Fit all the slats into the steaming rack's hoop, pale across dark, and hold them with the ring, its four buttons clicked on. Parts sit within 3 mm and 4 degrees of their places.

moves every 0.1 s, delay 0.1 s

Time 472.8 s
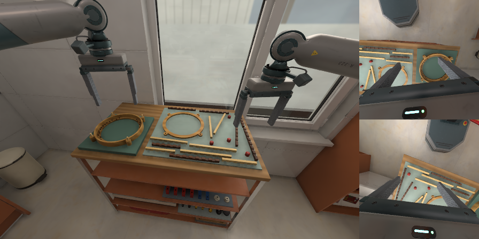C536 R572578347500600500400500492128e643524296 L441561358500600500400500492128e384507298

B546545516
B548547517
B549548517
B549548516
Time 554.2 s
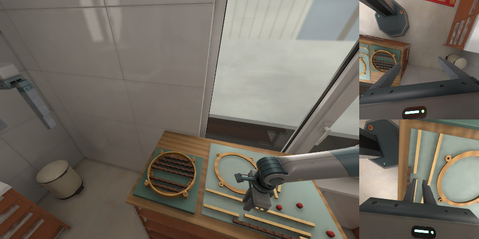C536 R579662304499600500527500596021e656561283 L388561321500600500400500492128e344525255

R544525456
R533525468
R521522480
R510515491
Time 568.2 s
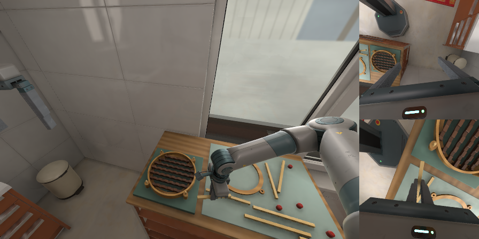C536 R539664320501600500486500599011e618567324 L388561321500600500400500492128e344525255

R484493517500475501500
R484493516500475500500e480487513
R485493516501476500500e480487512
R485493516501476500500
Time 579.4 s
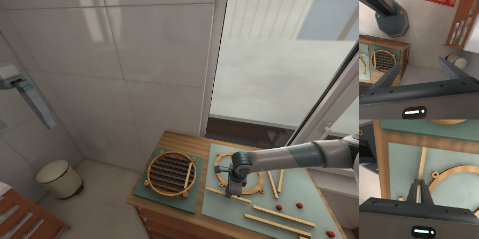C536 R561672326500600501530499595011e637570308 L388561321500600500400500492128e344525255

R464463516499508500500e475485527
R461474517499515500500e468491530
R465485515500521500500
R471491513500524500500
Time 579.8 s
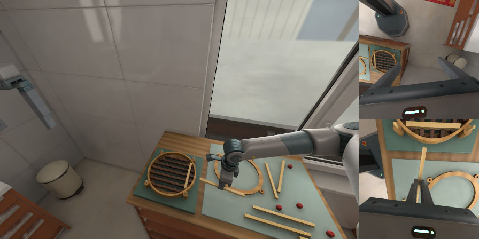C536 R550662331500600500542500591011e629567316 L388561321500600500400500492128e344525255

R475495511501525500500
R476496510501525501500
R476497510501525501500
R476497511500526501500
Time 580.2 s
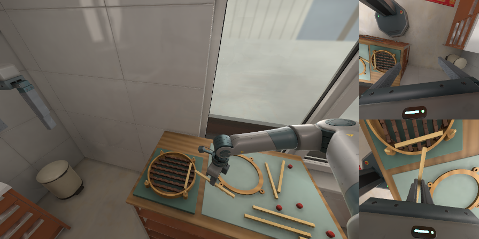C536 R542661335500600500566500575011e622569321 L388561321500600500400500492128e344525255

R477497510500526500500e477505514
R477497510500526500500e477503514
R477497510500525500500
R477496510500525500500
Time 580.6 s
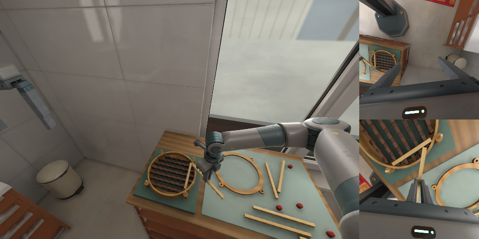C536 R533660339500600500586500550011e615570325 L388561321500600500400500492128e344525255

R477496510500525500500
R477496510501525500500
R477497510501525500500
R477497511501526501500
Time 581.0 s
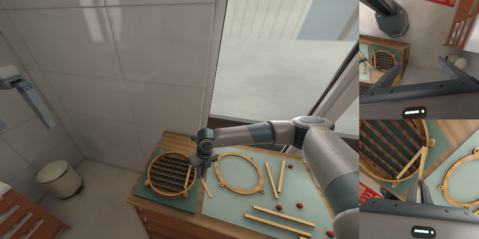C536 R525659343501600500597499524011e608572329 L388561321500600500400500492128e344525255

R477497511500526501500
R477497510500526500500
R476497510500525500500
R475498511500525500500e472503510
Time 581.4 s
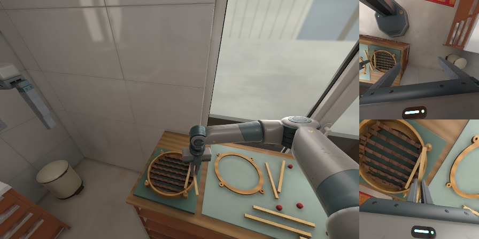C536 R517658346501600500600499495011e600574332 L388561321500600500400500492128e344525255

R469503514500522501500
R464509516501519501500
R470517514501513500500
R481520509501507500500
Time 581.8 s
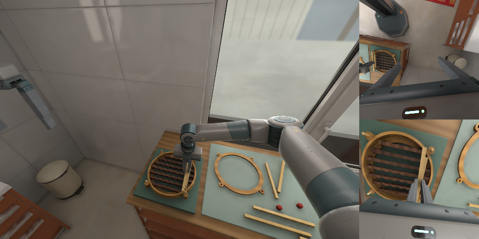C536 R507662351501600500597499475011e590576334 L388561321500600500400500492128e344525255

R492515504
R498508500
hold
R501500499
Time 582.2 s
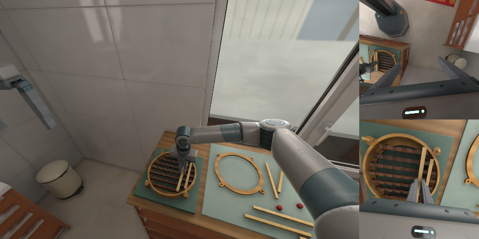C536 R506665352500600500597500474011e587579334 L388561321500600500400500492128e344525255

hold
hold
hold
R501501500
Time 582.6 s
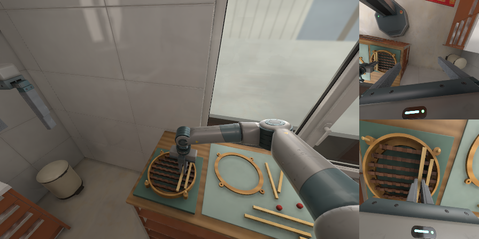C536 R506665352500600500597500474011e587579334 L388561321500600500400500492128e344525255

R501503500499499500500
R501505500
R501506499
R501506499
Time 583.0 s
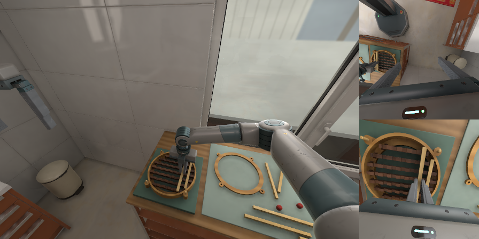C536 R506667352500600499597499475011e587580334 L388561321500600500400500492128e344525255

R501507499
R501507499
R501507499
R501506499
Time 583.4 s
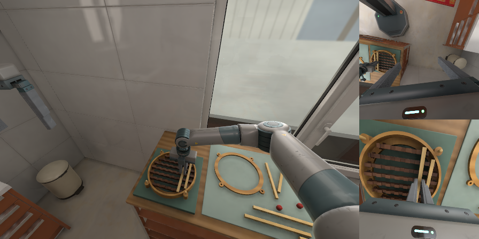C536 R506670352500600499597499475011e586581334 L388561321500600500400500492128e344525255

R500505499
hold
hold
R501500499500500500510
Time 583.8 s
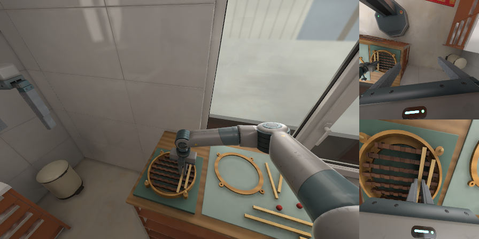C536 R506671352500600499597499475011e586582334 L388561321500600500400500492128e344525255

hold
hold
hold
hold
R502491499
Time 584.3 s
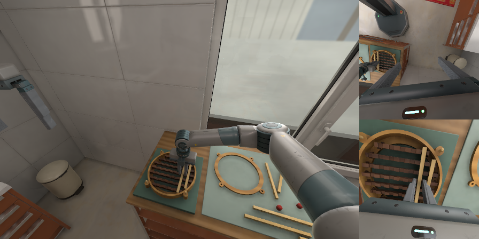C536 R506671352501600499597499475021e586582334 L388561321500600500400500492128e344525255

R504481499
R519477499
R539480499
R558488498e552487486
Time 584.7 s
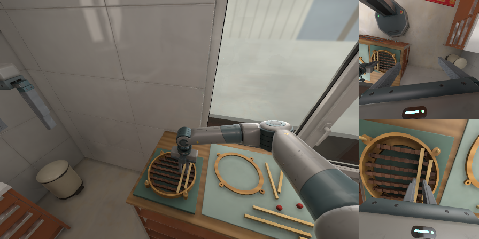C536 R511665352501600499597499475021e592579333 L388561321501600500400500492128e345525255

R568495497e559489480
R571500497e560491476
R571502497500500500500e558492473
R571503497e556493470
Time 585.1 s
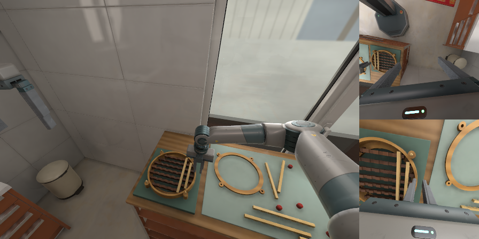C536 R532664352500600499597500475021e610576327 L388561321500600500400500492128e344525255

R572502497e554491468
R572503497
R572503497
R572503497
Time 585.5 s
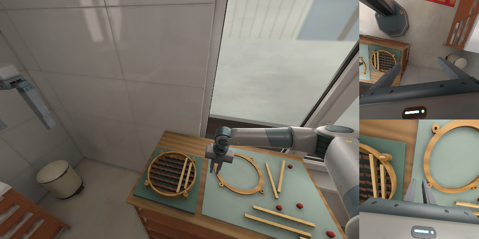C536 R555666351500600499597500475021e628573316 L388561321500600500400500492128e344525255

R572502497
R572502497
R572502497e536491462
R571503497e533491462
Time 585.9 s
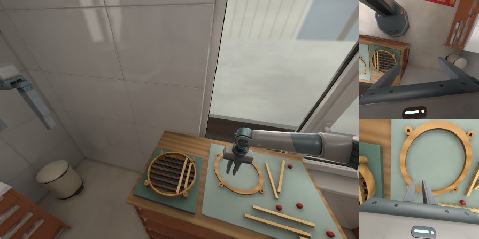C536 R578667351500600499597500475021e642571303 L388561321500600500400500492128e344525255

R571502497e530490463
R571502497e527491464
R572502497e523492467
R571503497e521494467
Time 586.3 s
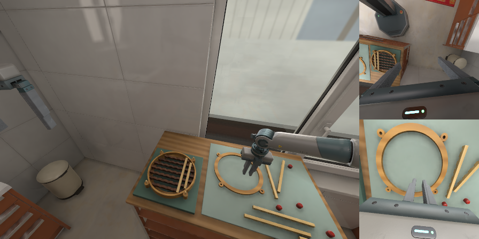C536 R600668351500600499597500475021e651568291 L388561321500600500400500492128e344525255

R571503498501499500500e518494470
R569505497e515496473
R567507497e512498477
R553511497e507500486
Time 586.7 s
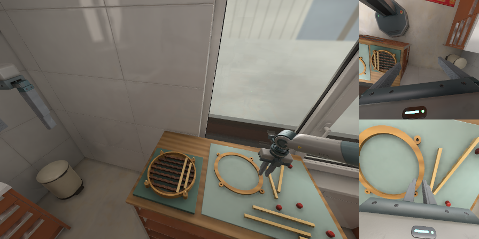C536 R623669351499600500597501476021e657566281 L388561321500600500400500492128e344525255

R535515498
R517514499
hold
hold
